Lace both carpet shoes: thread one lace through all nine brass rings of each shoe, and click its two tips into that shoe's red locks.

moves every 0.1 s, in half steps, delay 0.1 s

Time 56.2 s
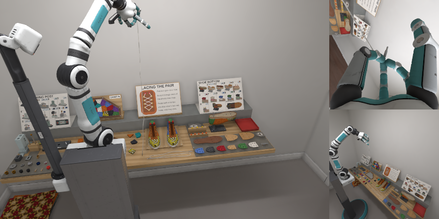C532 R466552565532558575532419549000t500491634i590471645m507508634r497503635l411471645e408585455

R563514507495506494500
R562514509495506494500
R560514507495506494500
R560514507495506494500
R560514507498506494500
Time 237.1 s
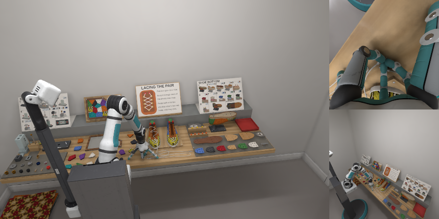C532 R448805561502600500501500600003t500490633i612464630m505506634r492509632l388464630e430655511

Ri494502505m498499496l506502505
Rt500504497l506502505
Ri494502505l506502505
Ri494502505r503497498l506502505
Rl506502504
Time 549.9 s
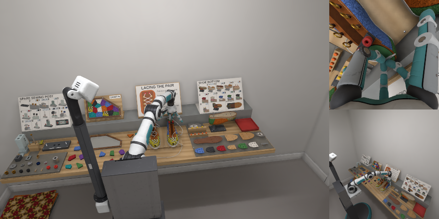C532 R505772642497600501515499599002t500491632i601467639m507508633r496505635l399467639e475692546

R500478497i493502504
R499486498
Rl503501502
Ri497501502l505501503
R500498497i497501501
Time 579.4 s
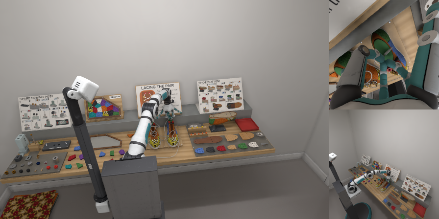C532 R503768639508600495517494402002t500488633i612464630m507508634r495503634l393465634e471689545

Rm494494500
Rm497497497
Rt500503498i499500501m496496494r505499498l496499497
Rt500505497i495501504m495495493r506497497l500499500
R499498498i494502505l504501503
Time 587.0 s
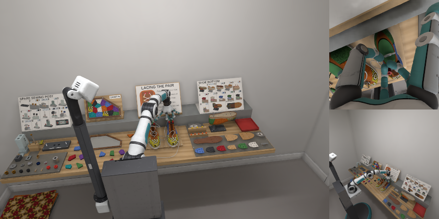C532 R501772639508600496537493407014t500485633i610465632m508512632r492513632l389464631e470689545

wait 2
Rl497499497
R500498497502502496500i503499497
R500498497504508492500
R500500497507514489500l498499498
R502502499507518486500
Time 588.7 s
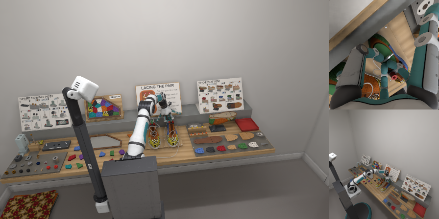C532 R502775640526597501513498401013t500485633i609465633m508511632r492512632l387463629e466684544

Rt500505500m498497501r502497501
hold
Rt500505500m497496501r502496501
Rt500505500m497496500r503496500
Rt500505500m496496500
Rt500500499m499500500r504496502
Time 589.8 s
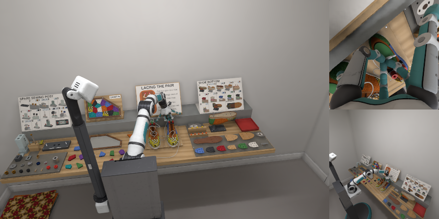C532 R502775640526597501513498401001t500490634i609465633m508508634r496502634l387463629e466684544

Rt500505496i499500500m496496496l504501504
R503496497t500505496i497501502r504498497l505502504
R503486497i496501503l506502505
R503476497i497501502l506502505
R500470497i499500501l506502505
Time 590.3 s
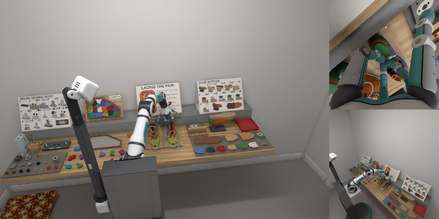C532 R502774640526597501513498401001t500491633i602467638m507508633r496503633l394466635e466683544

R500472497
R500476497i501500499
hold
R500494497
hold
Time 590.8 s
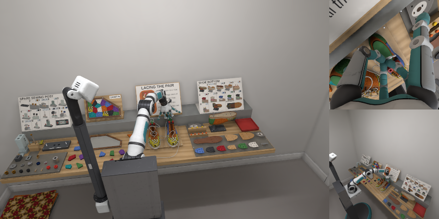C532 R502768640526597501513498401001t500491633i597469642m507508633r496503633l400468640e466681542

hold
hold
R501490494498498501500
R501482486498496504500
R503486472497492513500
R504494455495486522500
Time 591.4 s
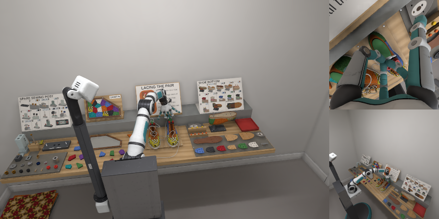C532 R502766637522598501516497401001t500491633i595469643m507508633r496503634l400468640e467678540

R508502441496484529500
R508504434498482533500
R506504441500486528500i504498497
R502504452504490523500
R501504463504494517500
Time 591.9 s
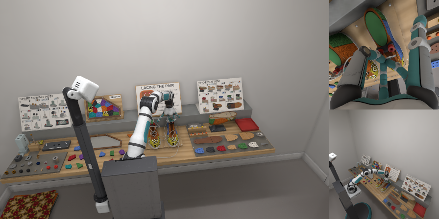C532 R503768622497600502530503405001t500491633i595469643m507508633r496503634l400468640e473669531

R502502467501494514500
R504504461501492517500
R503508451501488523500
R506508441499482527500
R504510439497478528500
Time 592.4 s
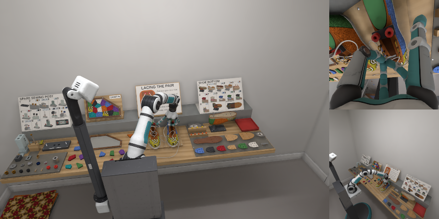C532 R503770611478598501538510408001t500491633i595469643m507508633r496503634l400468640e477666526

R503510448496480524500
R502510462497484518500
R501514486499490511500
R501520502499496506500
R500522510
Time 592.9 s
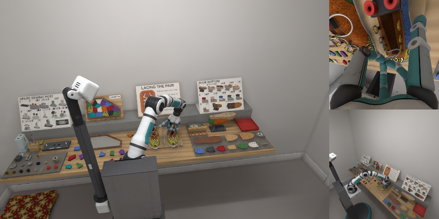C532 R503773604465594497548515413001t500491633i595469643m507508633r496503634l400468640e481667525

R502516512
R501508507500500500500
hold
hold
hold
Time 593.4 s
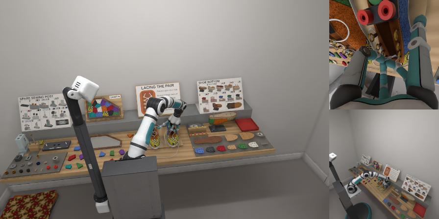C532 R504776606464593496548515413001t500491633i595469643m507508633r496503634l400468640e483671528

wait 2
R504502499
R507504499500504500500
R507504499502506499500
R506502501502506496500
R504500502501504494500
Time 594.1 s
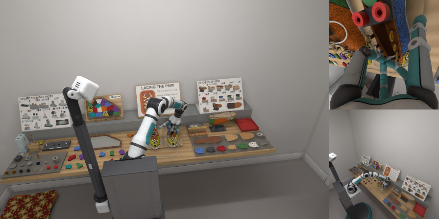C532 R505777606465594498545515412001t500491633i595469643m507508633r496503634l400468640e483671528

R504500502501504494500
R503500500500504497500
hold
hold
hold
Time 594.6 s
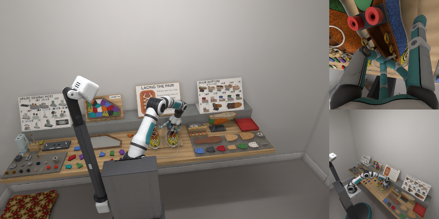C532 R506778607467594499543514411001t500491633i595469643m507508633r496503634l400468640e483671528

hold
R499498498500504497500
R499500498502508493500
R497500500502508493500
R498500501502508493500
R500500500501510492500
R500500500501510492500
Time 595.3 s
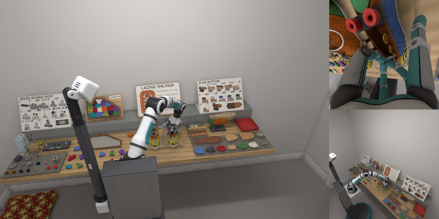C532 R506778607472596502538512408001t500491633i595469643m507508633r496503634l400468640e481669527

R500498500504510492500
R500500500504510492500
R500500500501510492500
R500500500499510493500
R500500500501510492500
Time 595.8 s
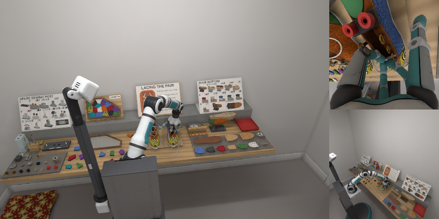C532 R507779608480598505530511405001t500491633i595469643m507508633r496503634l400468640e479666526

R500500500501510492500
R500498500501510492500
R500498500501510492500
R502500499501510492500
R502500499499510493500
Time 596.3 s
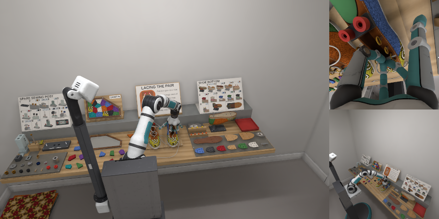C532 R507779608488599507521510403001t500491633i595469643m507508633r496503634l400468640e477665525

R503500500498510491500
R500500500498510491500
R500500500499510493500
R502498499501510492500
R504498499501510492500
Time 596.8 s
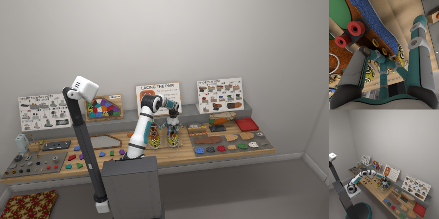C532 R508780609496600507512507401001t500491633i595469643m507508633r496503634l400468640e475664525

R504498499499508493500
R503498500499504496500
hold
Rt500504497
Rt500503498i506498496m497497498r503499499l498499499
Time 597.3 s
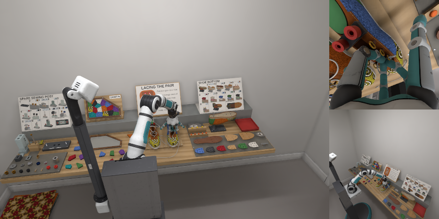C532 R509780609500600506508506401001t500491633i595469643m507508633r496503634l400468640e474664525

Ri504499497m497498498l497499498
Rt500501499i510497492m498499499r501501499l496499497
Rt500498499m500501499r498505499l493498494
Rt500495499i515495488m502503499r496509499l489496491
Rt500495500l489496491
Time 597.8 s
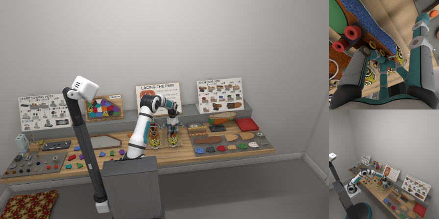C532 R509780609500600506508506401004t500490632i601467639m507509633r494505633l397467638e474664525

Rr498505500l491497492
R500496497l496499496
R500486497501500502500
R500476497501498504500i501500499
R501474494505494512500
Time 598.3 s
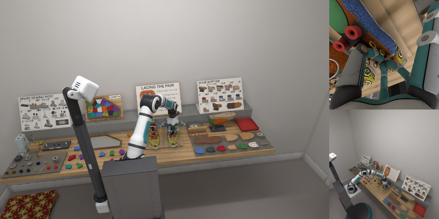C532 R509778609500600507508507401013t500485633i612463630m509511633r492511633l388464630e474663524

R504480492510490518500
R507486489516484528500i502499498
R510490490522478536500
R514494491528474540500
R515498493534470542500i501500499
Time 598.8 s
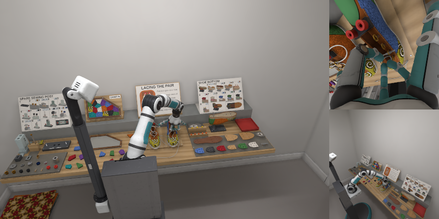C532 R509774608479596516517520404013t500485633i612463630m509511633r492511633l388464629e480662521

R519500495536468540500
R522502495536468537500
R522502498532472533500
R520504499525478526500
R514504499517486517500
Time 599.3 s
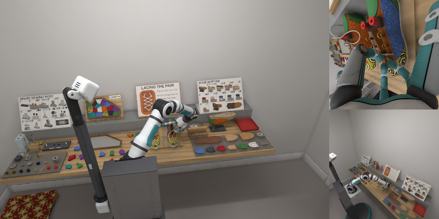C532 R514774607440573532530558424013t500485633i613463629m509511633r492511633l387464629e497675522

R509504498512492511500
R504502499505496506500
R502500499501498502500
hold
R497498497
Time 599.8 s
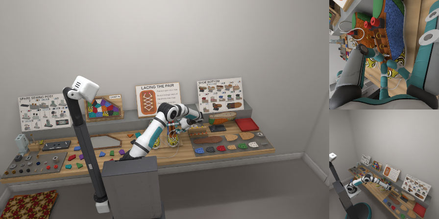C532 R516775608433566533530565430013t500485633i613463629m509511633r492511633l387464629e500679523

hold
hold
hold
R499498498489504496500
R498498501480508491500
R498498504471512487500
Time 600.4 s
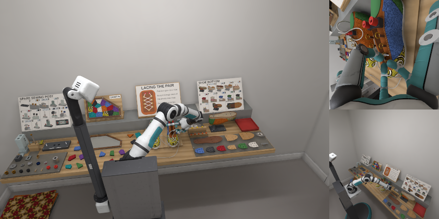C532 R516775608436571530530559425013t500485633i613463629m509511633r492511633l387464629e499678524

R498500504466514484500
R497502505463514484500
R497502505463514484500
R498502504466512481500
R497502503470510483500
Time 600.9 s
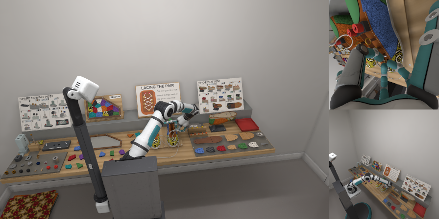C532 R516777609450586511525527407013t500485633i613463629m509511633r492512633l387464629e494678528

R494508502481506490500
R492516499491502495500
R492516496
R493514498499500498500t500502500m499499500r501498500
R494508499t500505500m497496500r503496500
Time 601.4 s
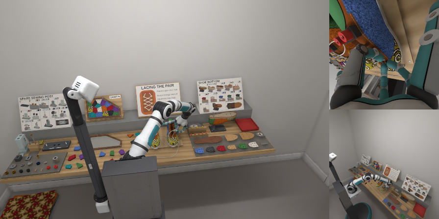C532 R515781609455589504523516404012t500486633i613463629m509511633r492511633l387464629e492680530

Rt500505500r503496500
Rt500505500m497496500r503496500
Rt500505500m496496500r504495500
Rt500500499m498499499r505495501
Rt500502498i499500501m498498497r502499497
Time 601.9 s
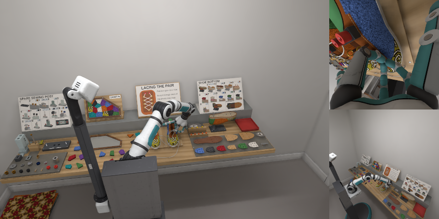C532 R515781609455589504523516404003t500491634i613463629m507508635r494507635l387464629e492680531

Rt500504496i496501504m496497495r503498495l504501504
Rt500506495i494502505m495496494r503497493l506502505
Ri493502506m495496496r504496495l506502505
Rt500505497i494502505l506502505
Ri494502505l506502505
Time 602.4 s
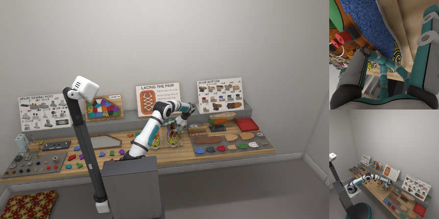C532 R515781609455589504523516404002t500492632i606465635m506507632r494506633l394466635e492680531

Ri494502505l506502504
R500496497t500504497i494502504m496495496l506502504
R507496496500504500500i497501502l507502504
R517496496500508500500i498501501l507502504
R523494496501508502500i497501502l507502504
